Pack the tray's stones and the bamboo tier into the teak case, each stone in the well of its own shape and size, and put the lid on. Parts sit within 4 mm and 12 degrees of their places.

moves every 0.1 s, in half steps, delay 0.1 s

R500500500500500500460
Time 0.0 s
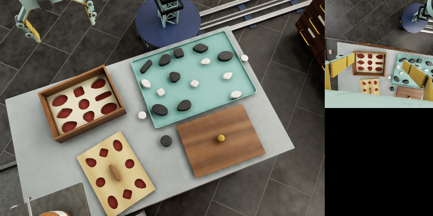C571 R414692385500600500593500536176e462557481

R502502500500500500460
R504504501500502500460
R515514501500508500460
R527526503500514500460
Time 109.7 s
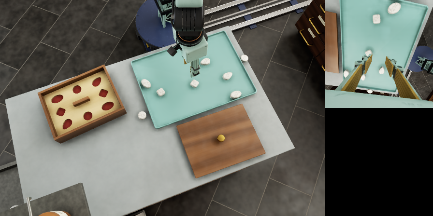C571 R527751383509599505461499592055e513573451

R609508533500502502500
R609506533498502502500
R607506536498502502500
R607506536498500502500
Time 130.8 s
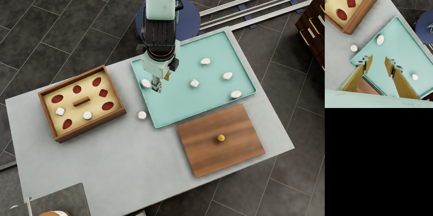C571 R500746363499600499551502586051e504577447

R607502526504504497500
R603506524504506497500
R586520522501506496500
R567532517501504496500
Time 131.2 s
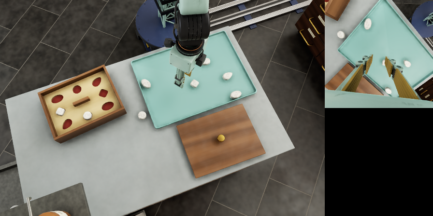C571 R519747368498600500553501585051e514576449

R541542510501504496500
R524542505
R509530502500502498500
R502516500
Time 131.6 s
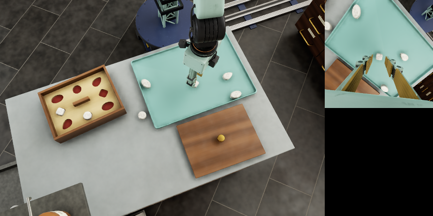C571 R529754371499600500556500583051e520579446

R500506500
R498504500
hold
hold
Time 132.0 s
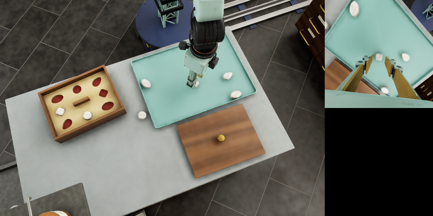C571 R530757371500600500556500583051e520580445

R500504500
R500510500
R500520500
R500528500
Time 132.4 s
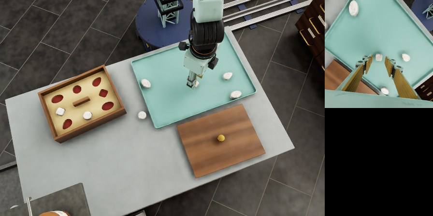C571 R530758371500600500556500583051e520581444

R500528500
R500522500
R500512500
R500506500
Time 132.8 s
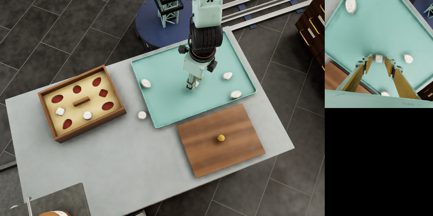C571 R530763371500600500556500583051e520584442

R500502500
R500500500500500500474
hold
hold
hold
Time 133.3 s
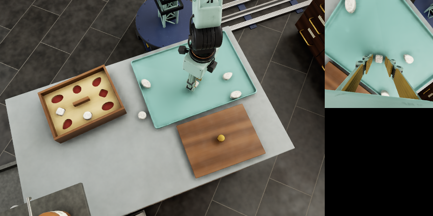C571 R530764371500600500556500583046e521585441

hold
hold
hold
R500496500500500500494
R498488500
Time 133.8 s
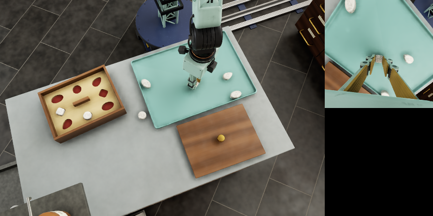C571 R530764371500600500556500583030e521585441

R492472500
R483460497
R462452495502498500500
R439456492502494500500
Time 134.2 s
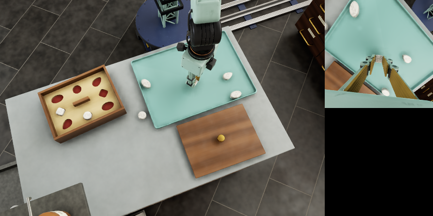C571 R526756370500600500556500583030e518580445

R414468487502492500500
R397480484500492500500
R389486484500492500500
R387488484500492502500
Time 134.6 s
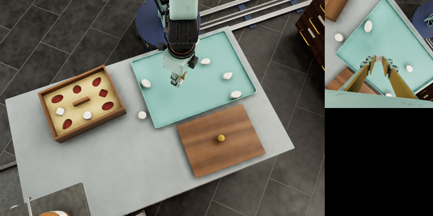C571 R509751368501600500551499586030e508578446

R386488482498492502500
R386490482499492504500
R387488484499492504500
R387490484499492504500
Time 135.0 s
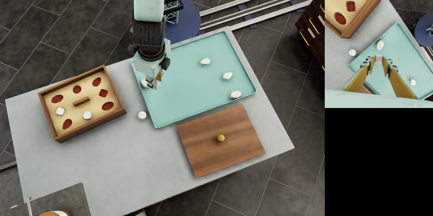C571 R482748364501600500545499589030e490579445

R387490484500490502500
R387490484498490502500
R387490484498492502500
R387488484499492504500
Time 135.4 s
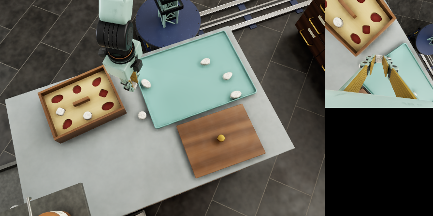C571 R461746361502600501540499592030e480581445

R389490484499492504500
R397492484499492504500
R416498488498494502500
R439502490498494502500
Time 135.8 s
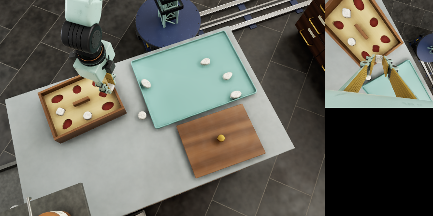C571 R439744358501600500534499594030e467585445

R462504493
R483502497
R496502499
hold
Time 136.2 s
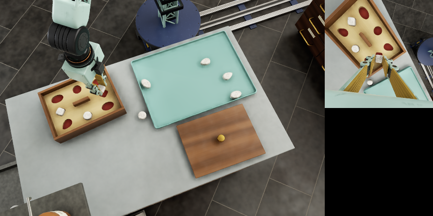C571 R432745356501600500532500595030e462588445

hold
R500506500
R500512500
R498528498
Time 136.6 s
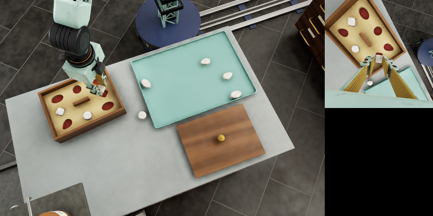C571 R432746357500600500532500595030e463588444

R496538499
R496540499
R498532500
R498520500
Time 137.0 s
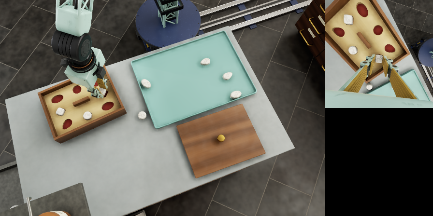C571 R431753356500600500532500595030e461592442

R500516500
R500510500500498500500
hold
hold
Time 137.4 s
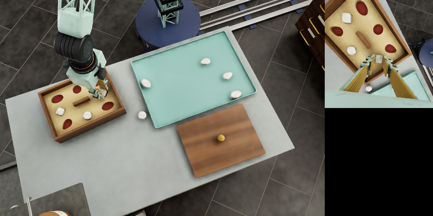C571 R432755356500600500532500595030e461593441

R498504500
R498502500
R498492500
R498482500
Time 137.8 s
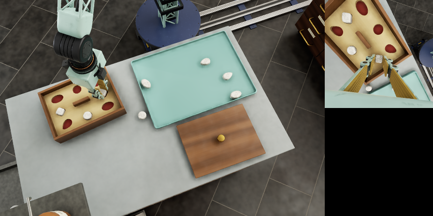C571 R432755356500600500532500595030e461593441

R500476500
R500476500
R500484500
R500490500
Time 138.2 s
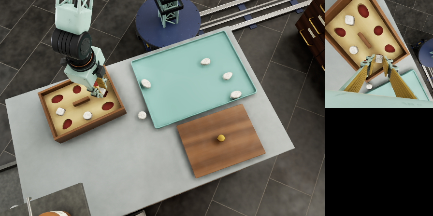C571 R431751356500600500532500595030e461591442

R500496500
hold
hold
hold
